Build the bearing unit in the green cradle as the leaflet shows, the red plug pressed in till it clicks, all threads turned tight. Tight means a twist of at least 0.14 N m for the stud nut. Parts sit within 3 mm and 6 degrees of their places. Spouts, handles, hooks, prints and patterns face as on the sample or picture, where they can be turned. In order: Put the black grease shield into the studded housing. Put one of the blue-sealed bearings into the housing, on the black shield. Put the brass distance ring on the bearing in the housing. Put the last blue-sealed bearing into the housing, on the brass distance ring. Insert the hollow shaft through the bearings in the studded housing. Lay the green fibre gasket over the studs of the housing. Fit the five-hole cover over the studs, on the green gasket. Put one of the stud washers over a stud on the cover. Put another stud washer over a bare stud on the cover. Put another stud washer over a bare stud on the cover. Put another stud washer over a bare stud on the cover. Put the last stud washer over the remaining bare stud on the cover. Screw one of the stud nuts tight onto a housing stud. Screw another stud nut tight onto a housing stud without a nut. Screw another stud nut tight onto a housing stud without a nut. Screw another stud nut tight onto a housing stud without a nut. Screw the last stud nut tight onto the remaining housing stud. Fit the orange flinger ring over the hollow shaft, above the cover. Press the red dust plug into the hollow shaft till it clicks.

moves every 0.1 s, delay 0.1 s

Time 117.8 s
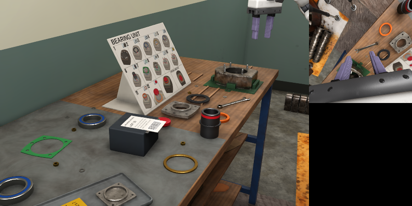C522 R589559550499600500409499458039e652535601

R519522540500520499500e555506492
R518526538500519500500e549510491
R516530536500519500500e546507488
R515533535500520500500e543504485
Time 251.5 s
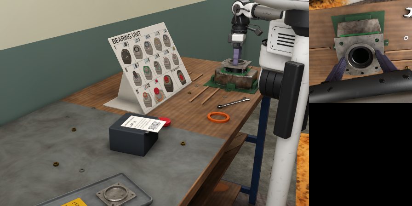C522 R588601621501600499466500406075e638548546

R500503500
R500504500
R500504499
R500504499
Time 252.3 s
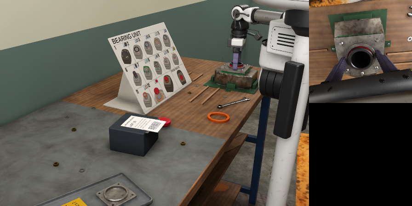C522 R588606621501600499466500406075e639550546

R501501500
R500501500
R500501500
R500502500
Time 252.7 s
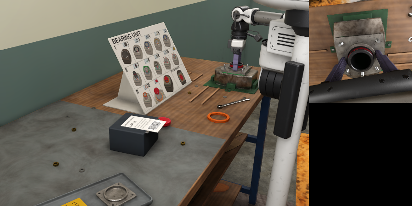C522 R588607621500600499466499406075e639550546

R500504500
R500505500
R500506500
R500498500
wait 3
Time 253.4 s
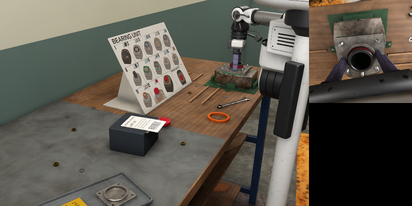C522 R588607621501600500466500406075e639550546

hold
hold
R500500500500500500510
hold
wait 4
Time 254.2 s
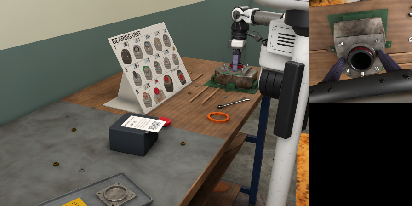C522 R588607621501600499466500406085e639550546

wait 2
R500492499
R499484499
R499475498500498500500
R497474495500496500460
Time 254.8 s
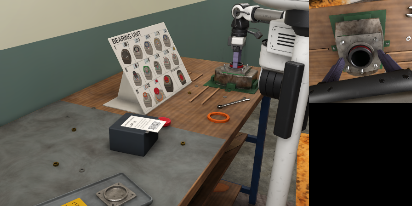C522 R588603620501600500466500406085e639549546

R494478489500491500460
R491484482500486500460
R489491476500482500500
R487496474500481500500
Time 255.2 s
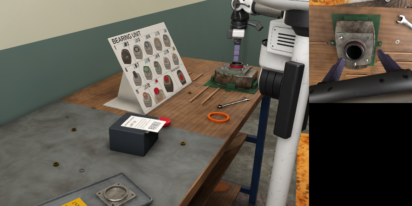C522 R585594615501600500480500402080e639545544

R487501473499480500460
R486504474499480500468
R487508475499480500500
R487510476500480501500
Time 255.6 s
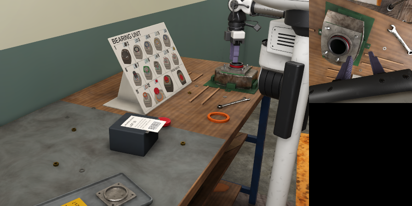C522 R580595605501600500508500400034e643544541

R489512477500480501500
R490514478500480500500
R490517480499480500500
R490520481499480500500
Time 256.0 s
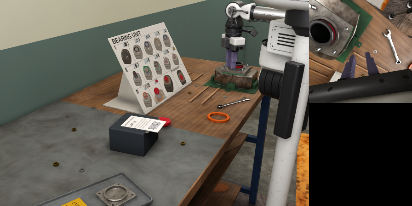C522 R576600596500600500535500406026e646547539

R491522482500480500500
R491523482500480500500e505516501
R491524483500480501500e504519502
R491525483500480501500
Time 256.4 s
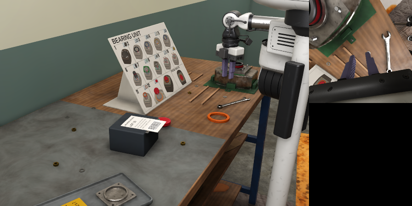C522 R572609588500600500560500420026e647552540

R492525484500480500500
R493523484500482500500
R494518488500486500500
R496511492500491500500
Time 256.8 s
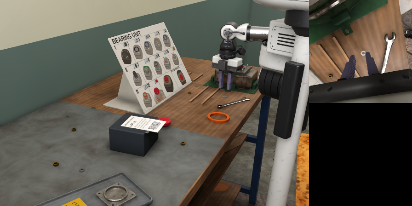C522 R568618582500600500579500438026e649558540

R498505496500495500500
hold
hold
R500500500
hold
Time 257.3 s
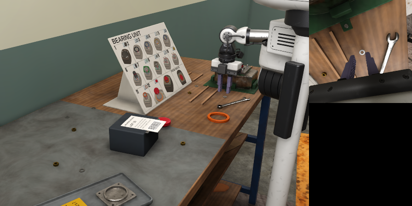C522 R568620580500600500583500443026e649560540

R500501500
R502503500
R503505500
R503506500
R502506500
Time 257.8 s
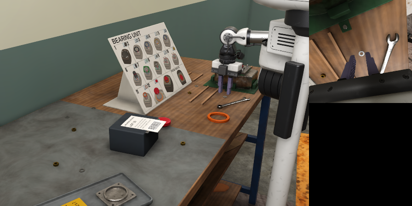C522 R568622580500600500582500443026e649560540

R502506500
R502506500
R502505500
R501503500
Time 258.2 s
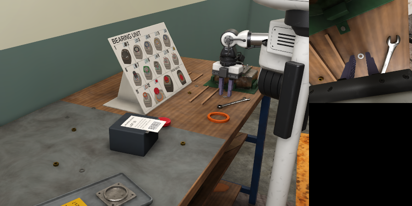C522 R569624580500600500582500443026e650561540

R500502500
R499502500
R499503500
R499502499
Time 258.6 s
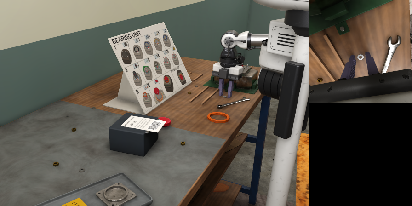C522 R569625580500600500582500443026e650562540

R499502499
R499502499
hold
R500500500
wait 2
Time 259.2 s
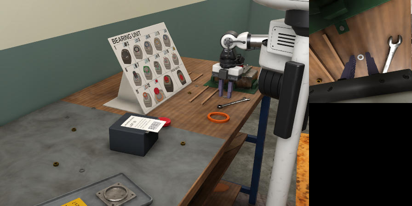C522 R569626580500600500582500443026e650562540

hold
hold
hold
R500501500
R500502500500500500485
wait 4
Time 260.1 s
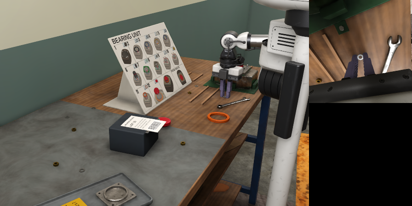C522 R569626580500600500582500443014e650562540

hold
R501493501500499500500
R501484502500498500500
R504475506500494500500
R508471509500488500500
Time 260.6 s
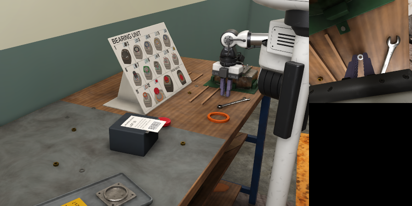C522 R569623581500600500583500444014e650561539

R512470514500483500500
R514470516500481500500
R515472518500480500500
R516475520500480500500
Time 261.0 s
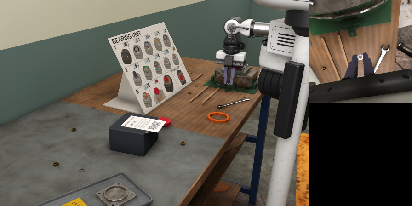C522 R573611585500600500593500463014e650557538

R517479521500480500500
R519482522500480500500
R520485523500479500500
R520488525500479500500
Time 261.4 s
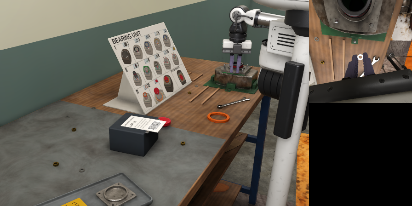C522 R580602594500600500599500490014e650555537

R521491525500480500500
R520494525500481500500
R517497520501485500500
R511499514501490500500
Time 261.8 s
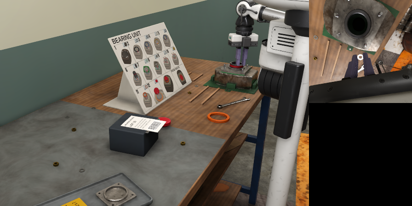C522 R589598603500600499598500517014e649555539

R506500507
R502500502500498499500
R500500500
hold
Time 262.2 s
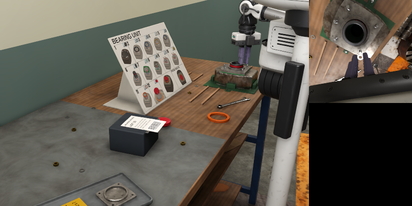C522 R592598607500600500596500527014e649556539

hold
R500501500
R500504500
R499506500
R499506500
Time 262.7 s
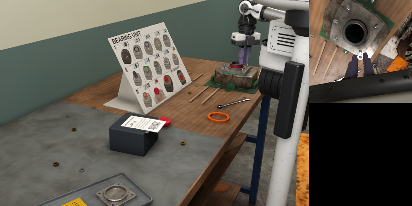C522 R592599607500600500596500527014e649556539

R500506500
R500506500
R500506500
R500506500
